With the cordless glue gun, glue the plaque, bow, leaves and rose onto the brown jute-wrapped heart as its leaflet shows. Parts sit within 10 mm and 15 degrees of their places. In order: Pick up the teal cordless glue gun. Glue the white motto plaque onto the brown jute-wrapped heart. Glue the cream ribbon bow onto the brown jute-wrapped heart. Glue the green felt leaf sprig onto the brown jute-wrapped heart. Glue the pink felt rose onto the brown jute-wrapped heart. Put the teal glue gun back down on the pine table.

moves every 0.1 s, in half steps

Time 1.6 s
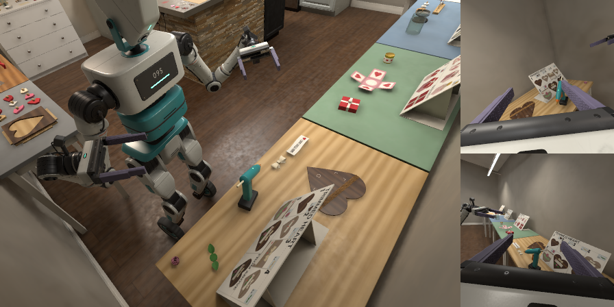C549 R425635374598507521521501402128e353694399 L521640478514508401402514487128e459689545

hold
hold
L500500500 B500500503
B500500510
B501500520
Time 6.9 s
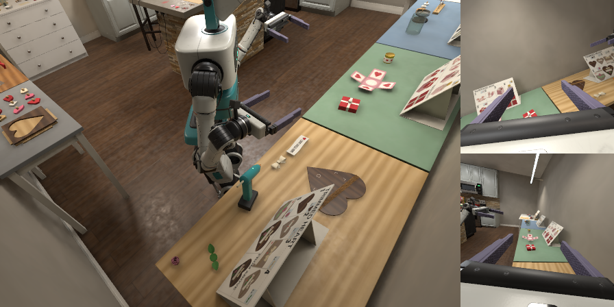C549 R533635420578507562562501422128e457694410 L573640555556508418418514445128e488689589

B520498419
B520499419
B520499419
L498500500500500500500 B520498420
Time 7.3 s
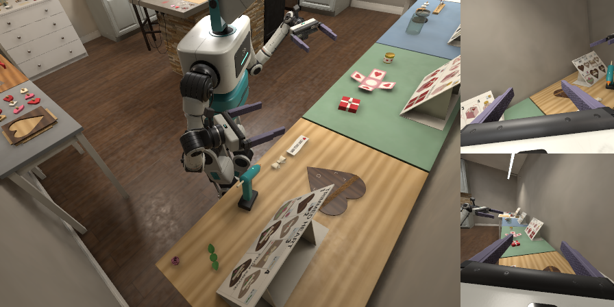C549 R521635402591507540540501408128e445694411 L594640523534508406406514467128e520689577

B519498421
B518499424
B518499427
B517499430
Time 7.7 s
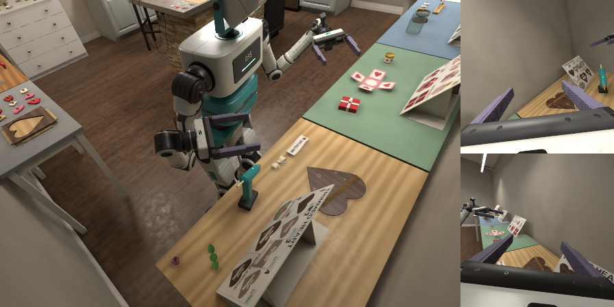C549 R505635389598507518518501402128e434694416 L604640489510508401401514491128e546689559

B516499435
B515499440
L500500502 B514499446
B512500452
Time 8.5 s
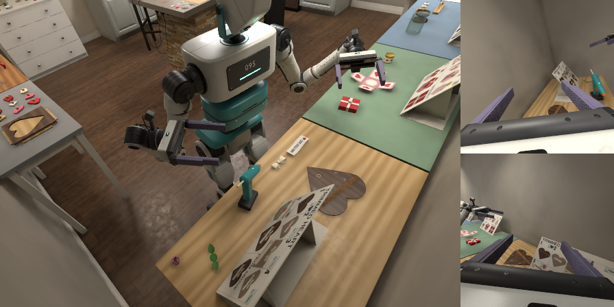C549 R482635377599507488487501401128e422694424 L607640443481508402403514520128e571689528

B503500488
hold
L500500502
hold
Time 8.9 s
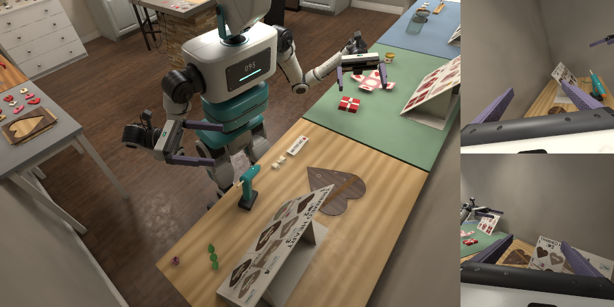C549 R481635377599507486485501401128e422694425 L606640441479508403404514522128e573689525

hold
hold
B504500500
B515500500
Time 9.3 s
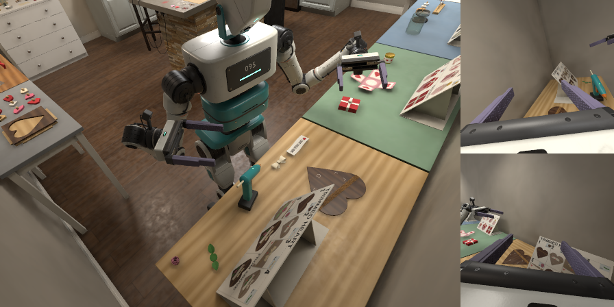C549 R481635376599507486485501401128e422694425 L607640440479507403404514522128e573689525

B525500500
B525500500
B514500500
hold
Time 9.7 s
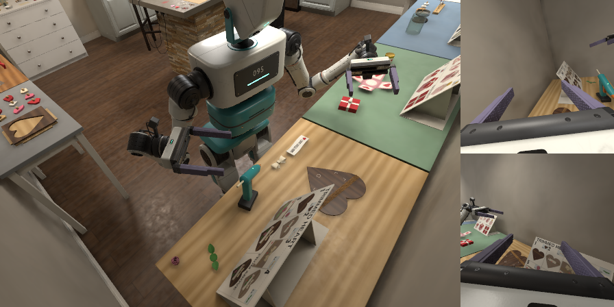C549 R487635369599507486486501401128e428694417 L613640432479508403403514522128e579689518

hold
hold
hold
hold
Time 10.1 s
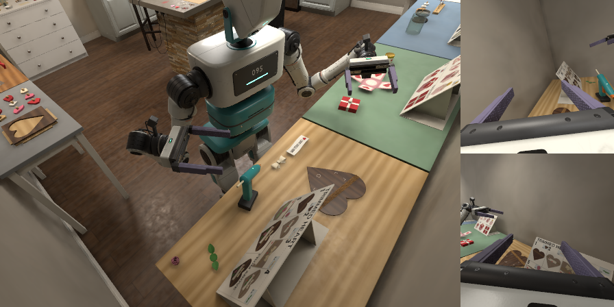C549 R487635370599507486485501401128e427694418 L612640433479508403403514522128e578689518

hold
R506508477500498504500
R515520452501498506500
R522530427501496510500
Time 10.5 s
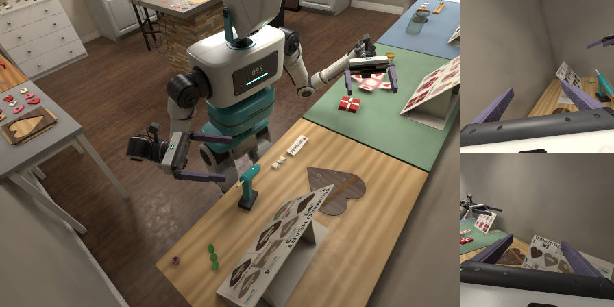C549 R489638363599510487487501401128e426694414 L612640433479508403403514522128e578689518

R526534409502496514500 L498500496500502500500
R529540394502496516500 L480498482496510500500
R534544388502496516500 L460494464492520501500
R540542385500494516500e503462413 L437492442490530503500
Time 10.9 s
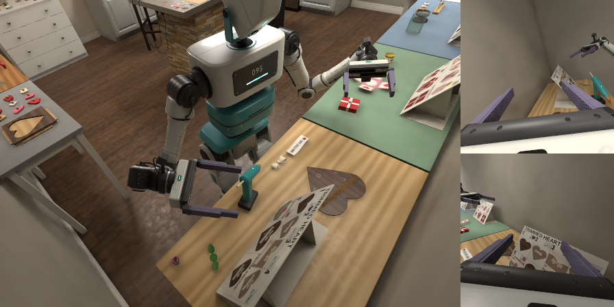C549 R496647339597522493492502400128e423688398 L606639428468504405406514532128e579690515

R548536386500494518500e512454406 L420490428489538505500
R563526393500496522500e517442400 L407488422485542506500
R576512405499494526460e529430398 L397488421485546508500
R590488436499492528460e545422400 L393490423485548510500
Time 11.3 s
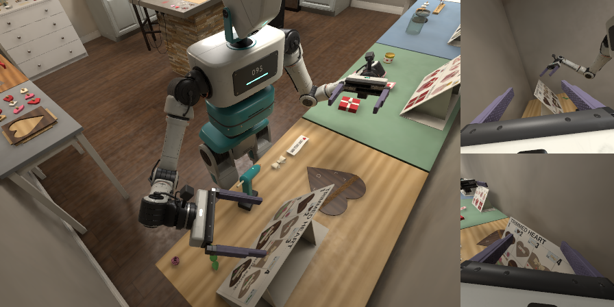C549 R511651318592538500500501400128e428675376 L584637410439492422421515560128e580691501

R601466469499492528460e561420411 L390490430485550510500
R601446505497494526460e567426428 L386494436489552507500
R596434532496494523465e570432444 L383496442492552503500
R590428550498494518500e576436455 L380498451496552498500
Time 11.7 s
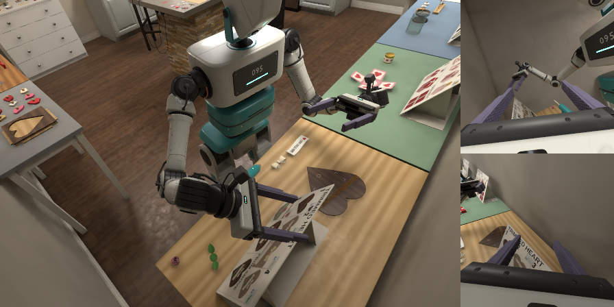C549 R533639320583556505506501400088e443658359 L559636396413483453450518585128e578688480

R587428559498494516500e581438467 L379502459497552494500
R589434563498494516500e586436476 L378508467495548492500
R594442564498494516500e578426481 L376516471495542492500
R596456568498494516500e569426488 L377528475499542490500
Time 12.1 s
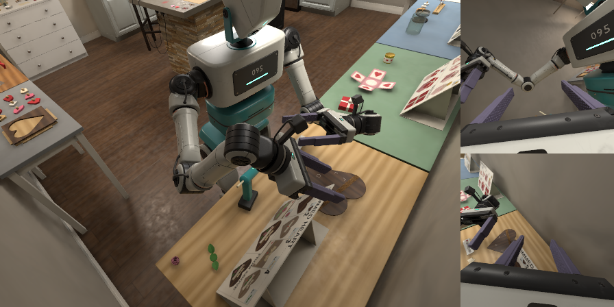C549 R553626334574567508510501401070e461642353 L531638389402487488485522596128e573682461

R598472570498494516500e581436501 L379542481502544484500e489458435
R602492569498492516500e590452514 L386562488505542473500e512446442
R604508571498492514500e591462524 L401582495506540463500e518434442
R602520571496494515500e586470533 L425596494503538457500e513418436
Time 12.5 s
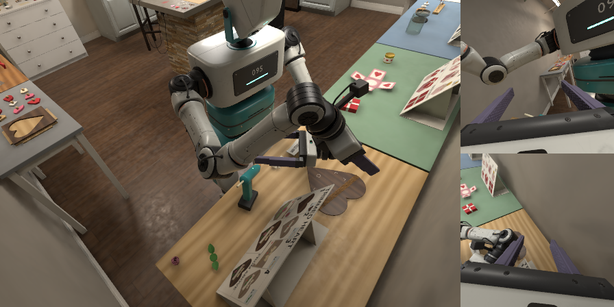C549 R575625350564576511516500401070e480630355 L507653387403508521523518596128e573670447

R600530569496494515500 L453604489501534454460e505404431
R600536569498494514500 L492602479498520446460e506408445
R598536568498494514500 L527594471492508443460e508422463
R589532563497494512500 L553590468487504441460e507428471
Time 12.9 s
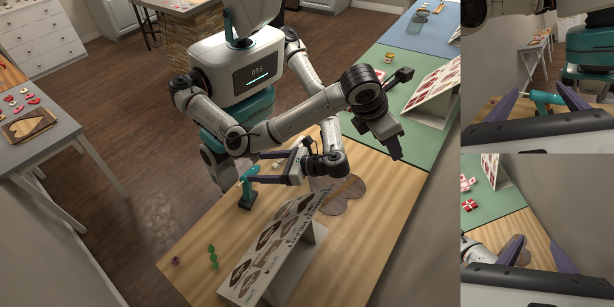C549 R597633365553584512521501402070e499622366 L508675382418546534542507591090e573651435

R576528552497494508500 L563592467488504443471e498438478
R554520536497496506500 L544586477489502455500e493474487
R534514520 L515576492493502469500
R519508512500500500500 L494556503496502482500
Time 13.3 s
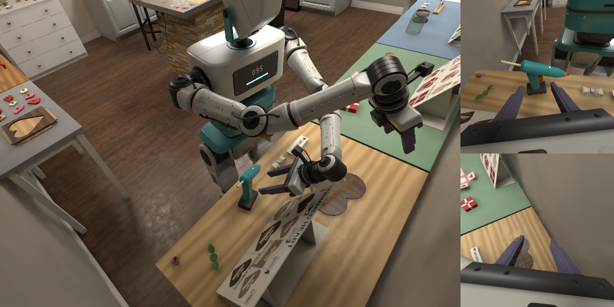C549 R608637372549586511523500403070e510616376 L515693379436570532545500589072e572644431

R509504507 L485534506
R504502504500500500500 L485518506
R504502502 L490508505
L496504502
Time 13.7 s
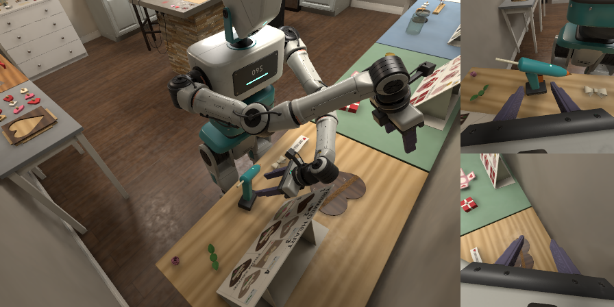C549 R609637373549587511523500403070e511615378 L512696380437571532545500589072e571646432

hold
hold
hold
L483518506
L465538512
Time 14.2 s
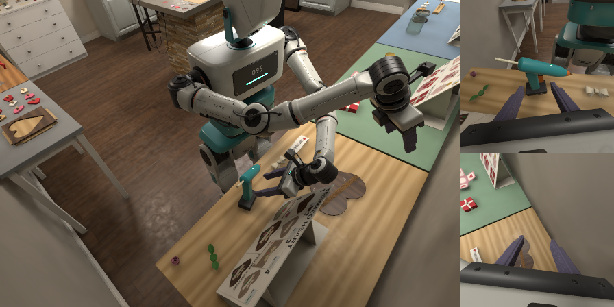C549 R609637373549587512523500403070e511615378 L511698381437571532545500589072e571647432

L450552520
L442562522
L446558522
L458546519
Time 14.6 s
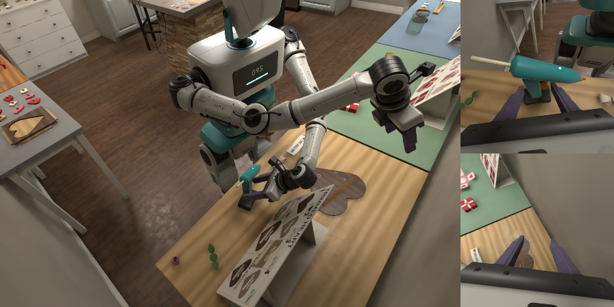C549 R609637373549586512523500403070e511615378 L499711385437571532545499589072e566655434

L469532513
L479522510e500502502
L490512505
hold
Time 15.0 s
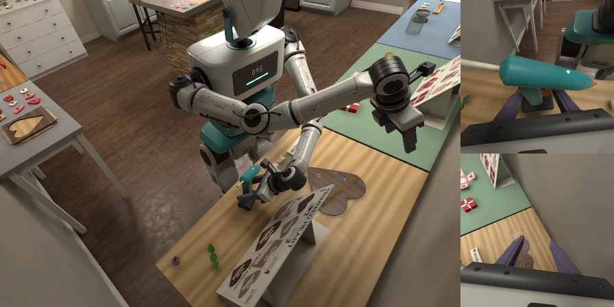C549 R609637373549586512523500403070e511615378 L494716388437571532545500589072e565657435

hold
L500500500500500500477
hold
hold
hold
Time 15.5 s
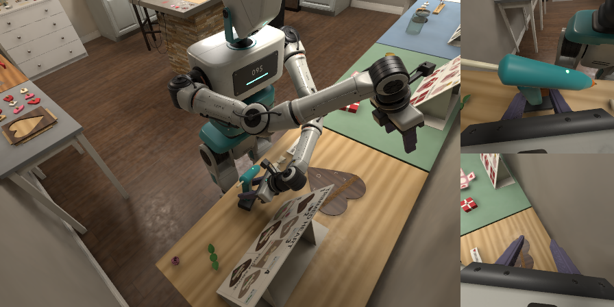C549 R609637373549586512523500403070e511615378 L494716388437571532545500589050e565657435

L500496500500500500497
L502476502
L504452504498498500500
R500498500 L517436506496494500500
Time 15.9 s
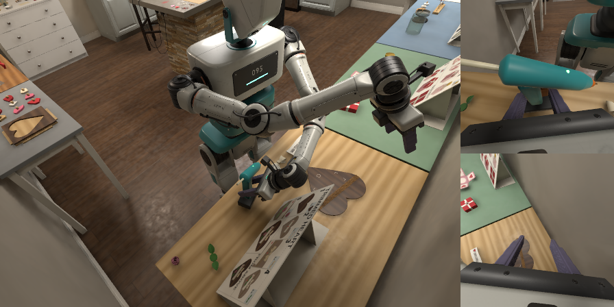C549 R609637373549586512523500403070e511615378 L495711388437571531544500590049e569655435

L532432513494490503500
L553438522490482505500
L570446531487474507500
L578452536483472508500
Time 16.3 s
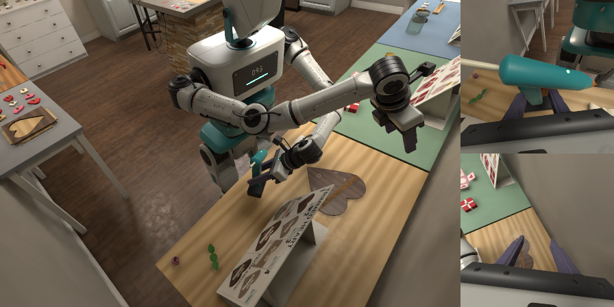C549 R609637373549586512523500403070e511615378 L506698392432571516531509595048e590655447

L581456537483472506500
L584460533485472506500
L569468523488478503500
L533484510494490503500
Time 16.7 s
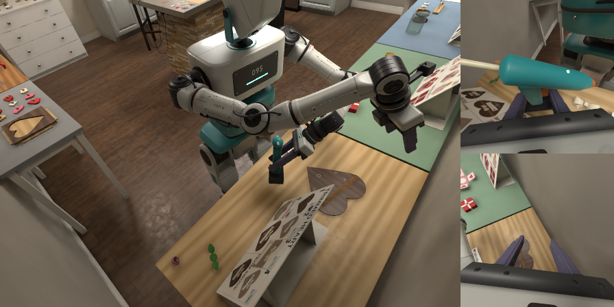C549 R609637373549586512523500403070e511615378 L523689399429569492510522597048e608655469

hold
hold
hold
hold
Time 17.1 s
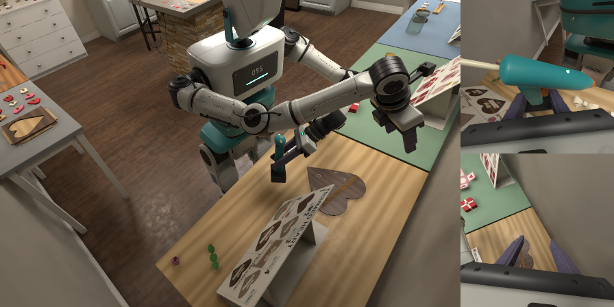C549 R609637373549586512523500403070e511615378 L524689399428569491509522597048e608655470

L500500500
hold
hold
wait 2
L551480508490482499500
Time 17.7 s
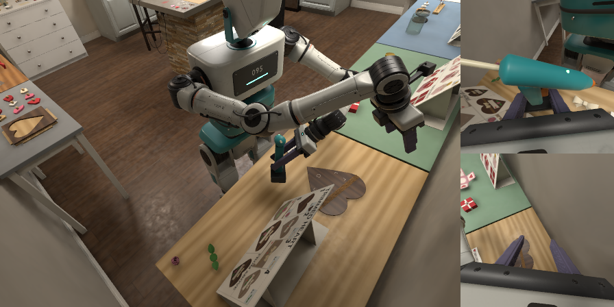C549 R609637373549586512523500403070e511615378 L525689399428569490508523597048e608655470

L602462515480468500500
L616462515478466500500
L607472504480468498500
L604480491481470496500
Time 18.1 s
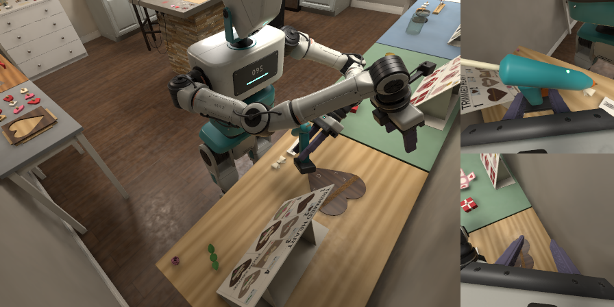C549 R609637373549586512523500403070e511615378 L550682401436565460483539590048e617651496

L607484484483470496500
L609486482483470496500
L608488478483470494500
L608488476483472494500
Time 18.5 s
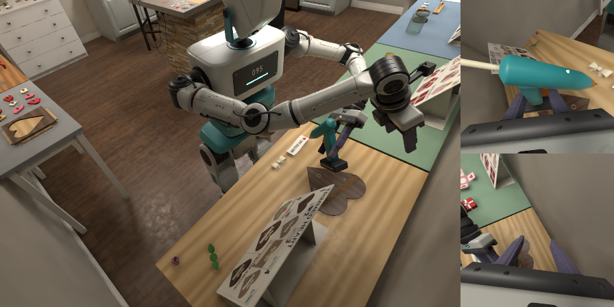C549 R609637373549586512523500403070e511615378 L574679397450561438465551579048e618647511

L610490478483472492500
L610490478485470490500
L610488478485470490500
L610488478485470490500
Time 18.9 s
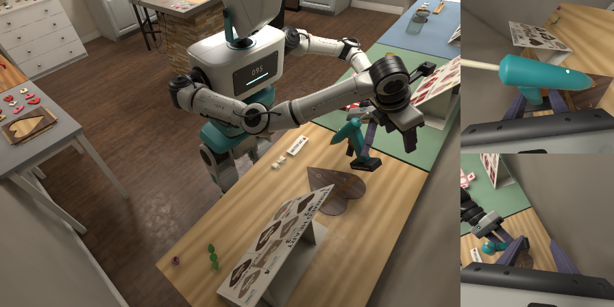C549 R609637373549586512523500403070e511615378 L599677392470555422454563562048e617645519

L610490480487470489500
L605490482489472489500
L595490484489474489500
L575490488491480491500e502492502
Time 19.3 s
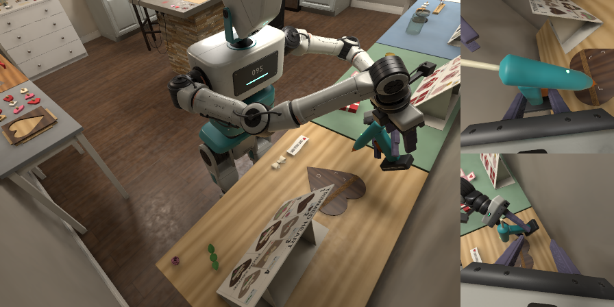C549 R609637373549586512523500403070e511615378 L621675388491549413448572546048e617644521

L551492492495486492500
L526494497498492496500
L506498499
hold
hold
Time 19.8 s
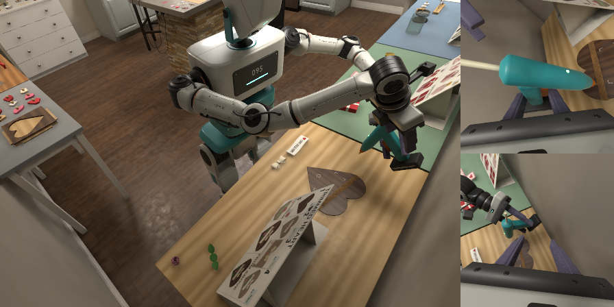C549 R609637373549586512523500403070e511615378 L626674387496548412447574543048e617643520

R486508520500496500500
R470518541500492500500
R454528559500490500500
R442534577500486500500
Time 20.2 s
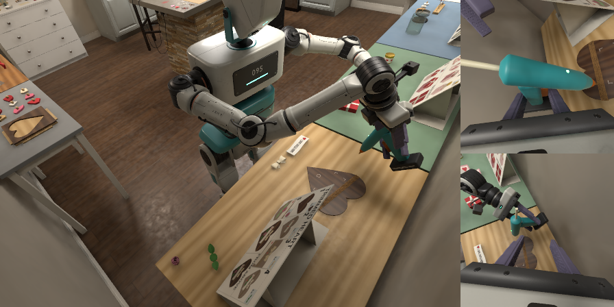C549 R603641381549586514528500404070e507624373 L626674387496548412447573543048e618643520

R434540592500482502500
R428542598502482502500
R427542601502482502500e470556487
R427544601500480502500e473548491
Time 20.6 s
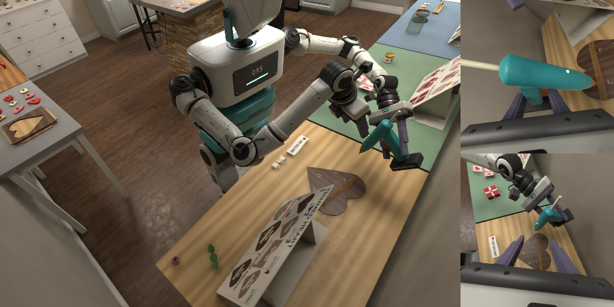C549 R588650402547586519540499408070e500638369 L626674387496548412447573543048e618643520

R429546600500480502500e475538493
R431552600502482502500e475526489
R434560598502480504500
R442568595502480504500
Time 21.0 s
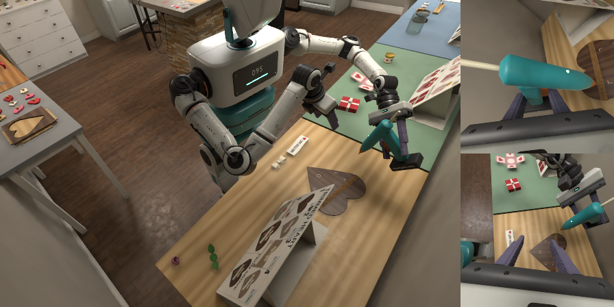C549 R573661423543586526552499415070e495646368 L626674387496548412447573543048e617644520

R454580592502480502500
R463592585500478500500
R474600575500478500500
R483604568502480502500
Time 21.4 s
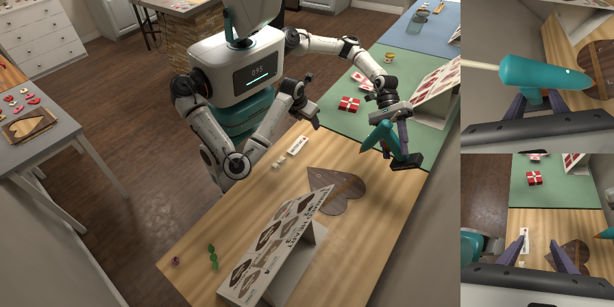C549 R565681442538587532565499424070e493658372 L626674387496548412447573543048e618644520

R489606562502482502500e483558532
R494606553500486500500
R494594541500488498500
R495576527500492500500
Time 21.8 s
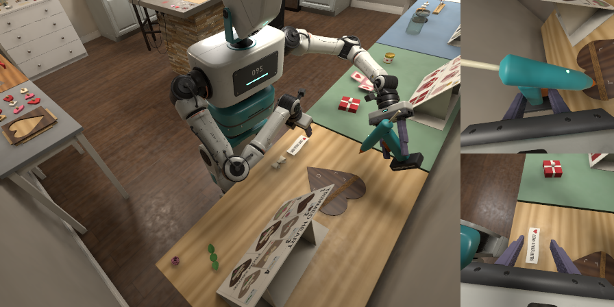C549 R563704454534587537574500432070e489669379 L626674387496548412447573543048e618644520

R497556512500496500500
R500536504
R500522498
R498512500
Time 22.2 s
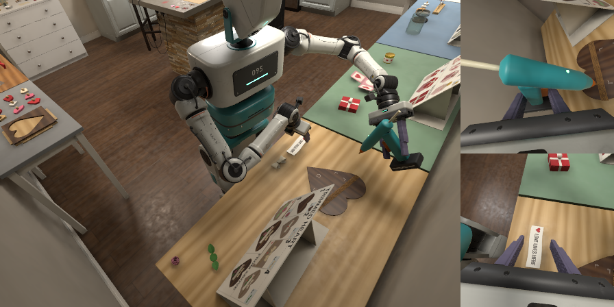C549 R563713456533587537575500434070e487672380 L626674387496548412447573543048e618644520

R500506500
R500502500
hold
hold
hold
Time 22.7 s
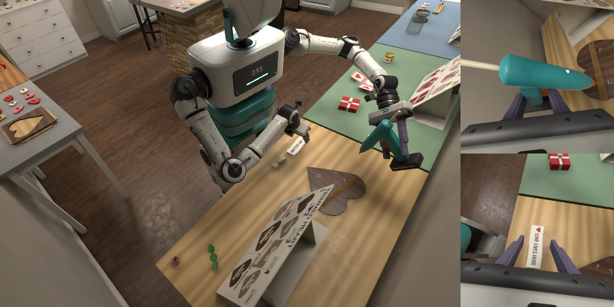C549 R563714456533587537575500434070e487672381 L626674387496548412447573543048e618644520

Re505488491
Re515462474
Re524444465
Re526436465
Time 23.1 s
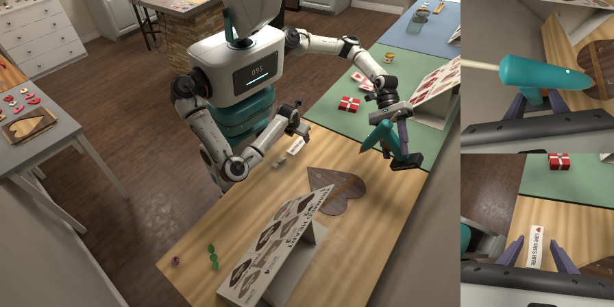C549 R563714456533587537575500433070e490665376 L626674387496548412447573543048e618644520

R500500500e527432471
Re527430475
Re528430481
Re529430487
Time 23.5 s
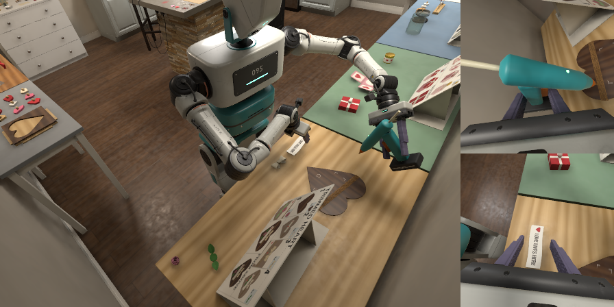C549 R563714456533587537575500433070e496650370 L626674387496548412447573543048e617644520

Re527428491
Re520446496
hold
hold
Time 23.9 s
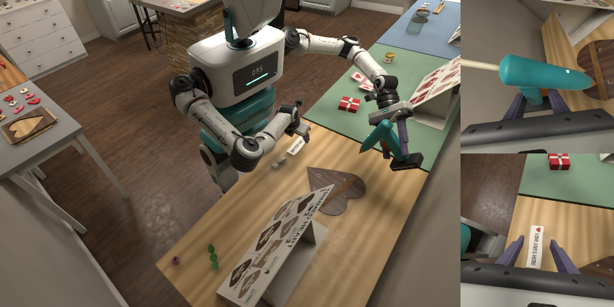C549 R563714456533587537575500433070e500639369 L626674387496548412447573543048e618644520

R502518504
R503536506
R503538506
R500534504
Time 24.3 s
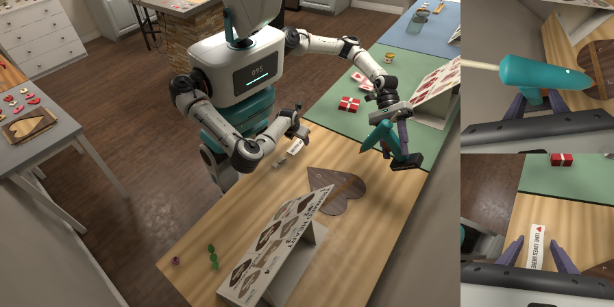C549 R563720457533587537575500434070e500643371 L626674387496548412447573543048e618644520

R500530502
R500526502
R500516500
hold
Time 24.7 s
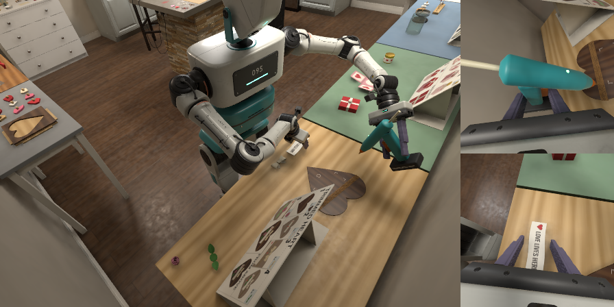C549 R563726457533587537575500434070e500647372 L626674387496548412447573543048e618644520

hold
R500500500500500500460
hold
hold
R500498500
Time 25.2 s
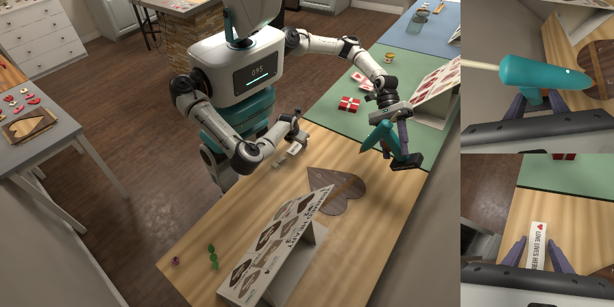C549 R563726457533587537575500434046e500647372 L626674387496548412447573543048e618644520

hold
hold
R500498500
R500482500
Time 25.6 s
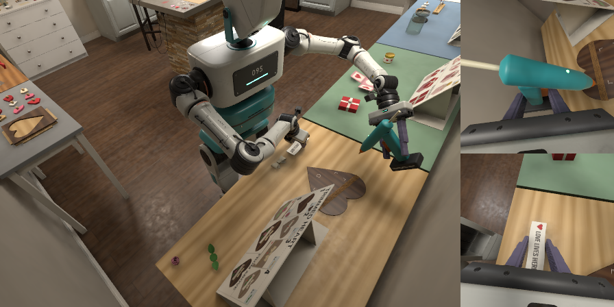C549 R563725457533587537575500434045e500647372 L626674387496548412447573543048e618644520

R500464500e505472493
R498452500
R500448500
R500458500
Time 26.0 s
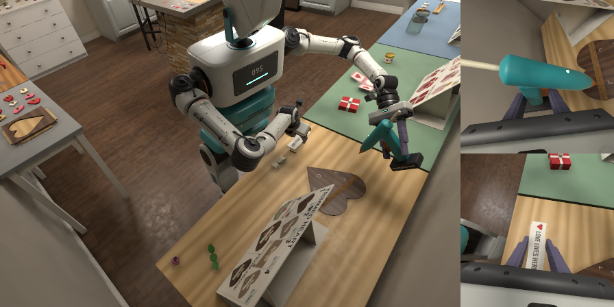C549 R563715457533587537575500433045e501640370 L626674387496548412447573543048e617643520

R500472500
R500484500
R500492500 L500498500
R500494500
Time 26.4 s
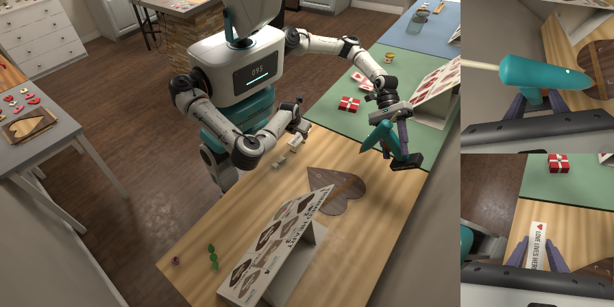C549 R563711457533587537575500434045e501638370 L626674387496548412447573543048e617643520

hold
hold
hold
R500502484500508500500 L481510490
R498504468500516500500 L461526478
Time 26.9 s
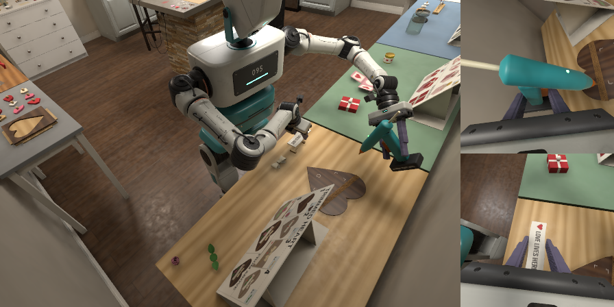C549 R563711456534587536573500432045e500638369 L625675386496548412447574543048e617644520

R497504456500520500500 L442540468
R499504450500522500500 L432544463498500498500
R499504458500520500500 L423550460
R499504470500516500500 L423552458
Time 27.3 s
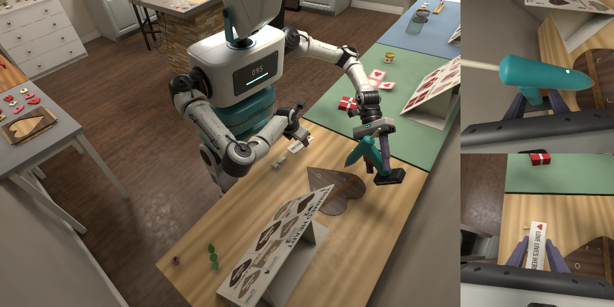C549 R563712446539586531562500421045e494639365 L610686378496547412448574542048e615653512

R498502484 L436552465
L451552473
L466552484500502500500
L479548490
